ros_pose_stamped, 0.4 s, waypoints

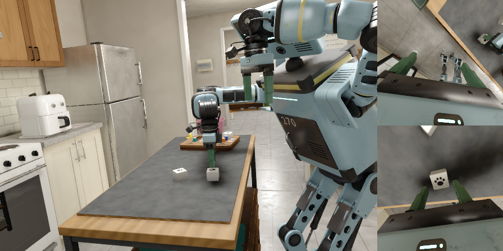R 484 -19 925, 0 -1 -100, -41 -91 1, 62. L 421 264 1188, 0 0 -100, 0 -100 0, 110. Base. Camera 814 999 1275, -23 -96 -18, -96 25 -10
right_pose: {position: {x: 0.4837, y: -0.0188, z: 0.9246}, orientation: {x: 0.978, y: -0.208, z: -0.001, w: 0.003}}
right_gripper: {position: 0.0617}
left_pose: {position: {x: 0.4213, y: 0.2637, z: 1.1879}, orientation: {x: -1.000, y: -0.001, z: 0.000, w: 0.000}}
left_gripper: {position: 0.1100}
base: {forward: 0.0000, left: 0.0000, turn_left: 0.000}

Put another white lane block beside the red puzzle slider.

right_pose: {position: {x: 0.4853, y: -0.0207, z: 0.8822}, orientation: {x: 0.977, y: -0.213, z: 0.003, w: 0.000}}
base: {forward: 0.0001, left: 0.0001, turn_left: 0.000}
